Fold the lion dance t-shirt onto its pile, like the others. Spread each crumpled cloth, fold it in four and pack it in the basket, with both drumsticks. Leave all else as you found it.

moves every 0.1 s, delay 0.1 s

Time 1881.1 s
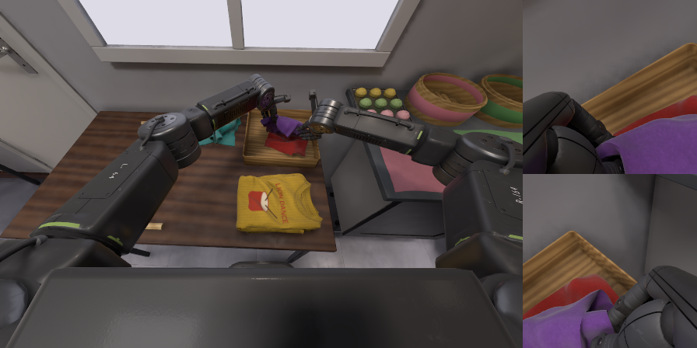C558 R536618369443571542581544538000t512531606i517542605m503541607r490538603l477540591e598567293 L513622386525596487496487401000t515469604i519456606m504457606r489461602l477460592e453569309 E500558

R498501488 L499501487492500500500
R498501490 L499502488493500500500
R498501491499501499500 L500502490494500500500
L500501492
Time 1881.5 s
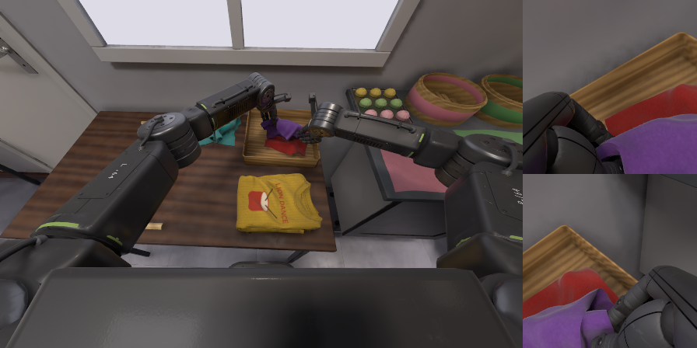C558 R536619366443571542582544536000t512531606i517542605m503541607r490538603l477540591e599568292 L513623382525594479496479402000t515469604i519456606m504457606r489461602l477460592e453569309 E500558

R499500496
hold
hold
hold
hold
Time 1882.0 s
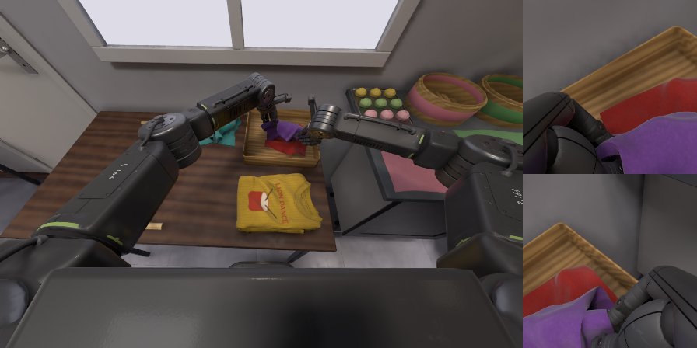C558 R536619364444572541583544536000t512531606i517542605m503541607r490538603l477540591e599568292 L514623380525594476496476403000t515469604i519456606m504457606r489461602l477460592e453569309 E500558

R500497499 L498495497
R501495499 L498492496
R502494498 L498491494
R502495496 L498492491
R502497493 L499495487e488497502
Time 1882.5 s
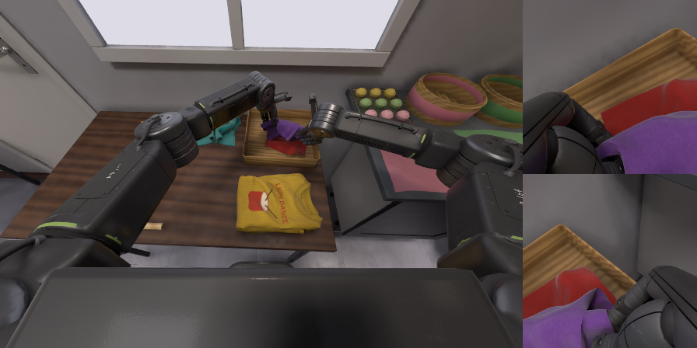C558 R536618364444572541583544536000t512531606i517542605m503541607r490538603l477540591e600568292 L513622379525594476496476403000t515469604i519456606m504457606r489461602l477460592e451569310 E500558

R502498490 L499498483
R502500487 L499500481
R502501485 L499503480
R502502486 L499506482
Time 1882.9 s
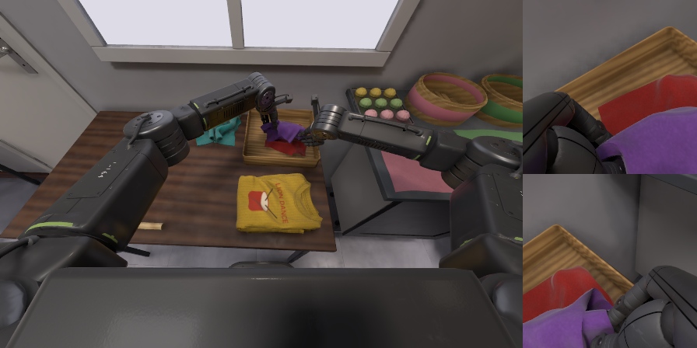C558 R537618362444572541583544535000t512531606i517542605m503541607r490538603l477540592e601567290 L513621375525594476496476403000t515469604i519456606m504457606r489461602l477460592e447568310 E500558

R502503487499500499500 L499510483
R501504488499500498500 L499510485
R501504489498500498500 L499509486
R500503490 L498507487
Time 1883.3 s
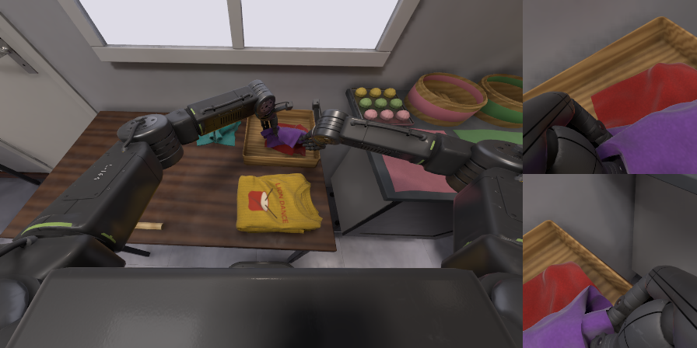C558 R538619358445573541583543535000t512531606i517542605m503541607r490538603l477540591e603568289 L513624370525594476496476403000t515469604i519456606m504457606r489461602l477460592e443570310 E500558

R500502491499500498500 L499505488
L499503491
hold
L499500497
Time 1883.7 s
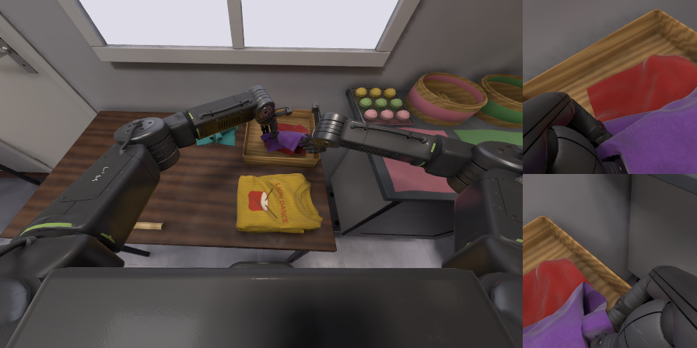C558 R538620356446574540584542535000t512531606i517542605m503541607r490538603l477540591e603568288 L513625367525594476496476403000t515469604i519456606m504457606r489461602l477460592e440572309 E500558

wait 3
R499502500e499498502 L499502499
R499504501 L499505500500500501500
R499506503 L499508500
R499506504499500500500 L499510502
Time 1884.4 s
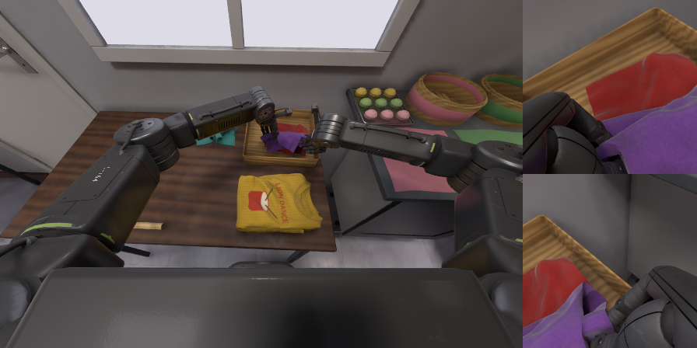C558 R538621356446574540584542535000t512531606i517542605m503541607r490538603l477540591e603568288 L513626367525594476496476403000t515469604i519456606m504457606r489461602l477460592e440572309 E500558

R500506507 L499510503
R499506508498501500500 L499510506501500501500
R499505511498502499500 L500509509502500501500
R499505511498503499500 L500508512504500501500
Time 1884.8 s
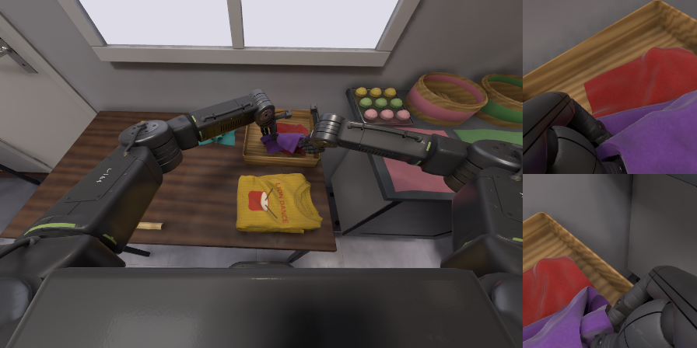C558 R538623358446575539584542534000t512531606i517542605m503541607r490538603l477540591e602568289 L513629368524594476496476403000t515469604i519456606m504457606r489461602l477460592e442573309 E500558

R499504512498504499500 L499508513504500501500
R499504512499504499500 L499507514505501502500
R499504512499504499500 L499506514505501502500
R499504511499504499500 L499504514506500502500
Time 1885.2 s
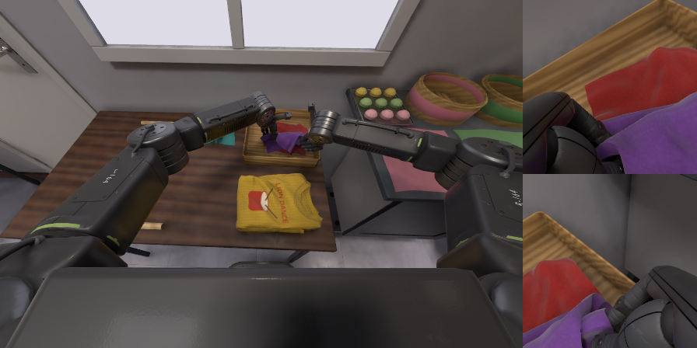C558 R538624361448576539585542530000t512531606i517542605m503541607r490538603l477540591e599569292 L513632372523595479496479402000t515469604i519456606m504457606r489461602l477460592e445574308 E500558

R499504510499504500500 L500503513506500501500
R499503509499504500500 L499503512505500501500
R499503508499504500500 L499502510505500501500
R499502507 L499502509504500502500
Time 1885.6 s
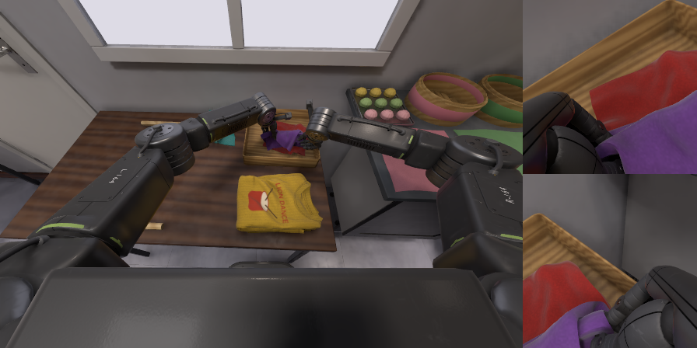C558 R538626365450577540587542526000t512531606i517542605m503541607r490538603l477540591e596570294 L513633377521596484496484401000t515469604i519456606m504457606r489461602l477460592e449575308 E500558

R500501504500502501500
hold
hold
hold
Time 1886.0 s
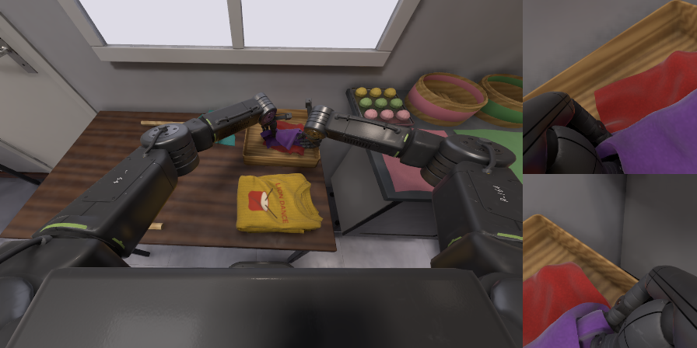C558 R538627367451577541587543524000t512531606i517542605m503541607r490538603l477540591e595570294 L513634379520597487496487401000t515469604i519456606m504457606r489461602l477460592e451575308 E500558

hold
hold
hold
R500499499
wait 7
R500494497501499499500 L499493497501500499500
R500488495502497499500 L499485495
R500481492503495500500e509490496 L499477492502500498500e485490504
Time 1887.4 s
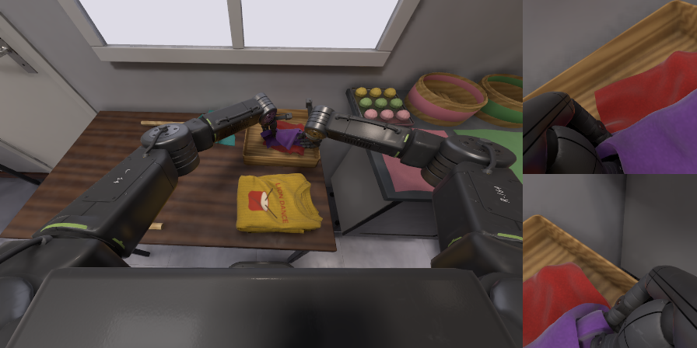C558 R538627367451576541587543524000t512531606i517542605m503540607r490538603l477540591e595570294 L513634379520597487496488401000t515469604i519456606m504457606r489461602l477460592e451575308 E500558

R500476491504493500500e512488494 L499470491503500498500
R499472491504492501500e514485493 L499466490503500498500
R499468491505491501500 L498461490504500498500
R498465492505490502500 L497458490505500498500
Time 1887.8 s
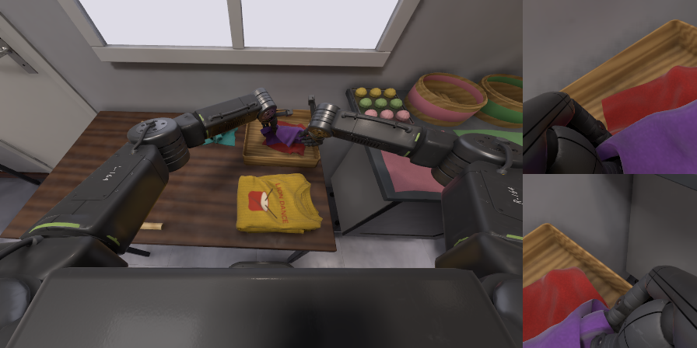C558 R539622365449575541586542529000t512531606i517542605m503541607r490538603l477540592e599567293 L513628378521597489496490401000t515469604i519456606m504457606r489461602l477460592e445571309 E500558

R497462492506489502500 L496455491506500498500
R495461493506489502500 L494455491506500498500
R494461493506490502500 L493454492506500498500
R492462493505492502500 L491456492506500499500e481480501
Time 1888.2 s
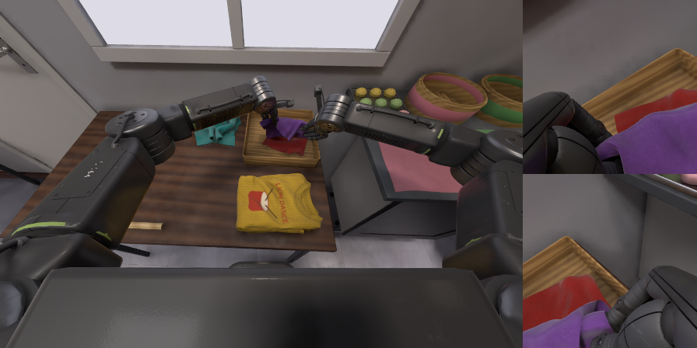C558 R538611363443572540582542540000t512531606i517542605m503541607r490538603l477540591e603563290 L513615375523597495496496400000t515469604i519456606m504457606r489461602l477460592e438567310 E500558

R491464493504493502500 L490458492506500499500
R489465494504494502500 L488461492505500499500
R488468495503495501500 L488464492505500500500
R488472495e498487504 L487469494504500500500
